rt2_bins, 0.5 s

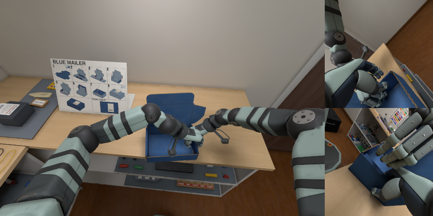R 509 -105 850, -1 3 -100, -15 99 3, 6, tips 12 31 104, 18 49 105, 3 49 104, -11 50 102. L 448 -95 919, 2 -13 -99, -20 97 -13, 18, tips 13 -25 104, 18 -55 105, 4 -56 106, -11 -57 102. Base. Head 6 49. Camera 133 7 1511, 66 7 -75, 11 -99 0

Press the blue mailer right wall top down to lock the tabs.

0 128 128 128 128 128 128 255 128 128 128 128 128 128 128 128 128 128 128 128 128 126 126 128 128 128 185 128 128 128 128 128 128 128 128 128 128 128 128 128 128 128 128 128
